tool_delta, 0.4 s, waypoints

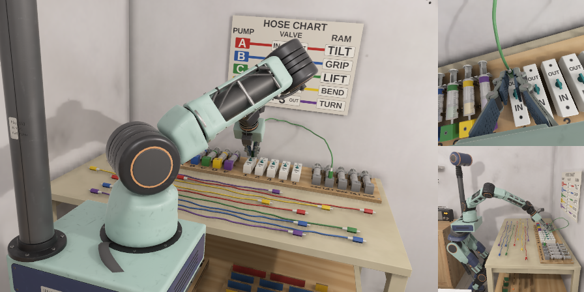R 153 425 1285, 19 73 65, 96 0 -28, 13. Camera 1295, 2 31 95, 100 -7 0

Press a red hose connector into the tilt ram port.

R500500500500500500515
